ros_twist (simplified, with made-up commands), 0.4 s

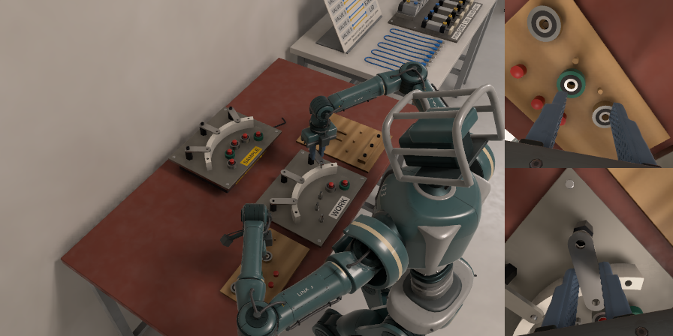R 468 -101 79, 0 1 -100, -34 -94 -1, 23. L 326 329 60, 0 0 -100, 78 -63 0, 47. Base. Camera -215 813 1239, 51 -45 -74, -69 -72 -3

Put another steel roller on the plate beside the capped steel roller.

right_twist: {linear: {x: 0.000, y: 0.000, z: 0.000}, angular: {x: 0.00, y: 0.00, z: 0.00}}
right_gripper: {position: 0.000}
left_twist: {linear: {x: -0.020, y: 0.191, z: -0.028}, angular: {x: 0.01, y: 0.01, z: 0.00}}
left_gripper: {position: 0.050}
cmd_vel: {linear: {x: 0.000, y: 0.000}, angular: {z: 0.000}}
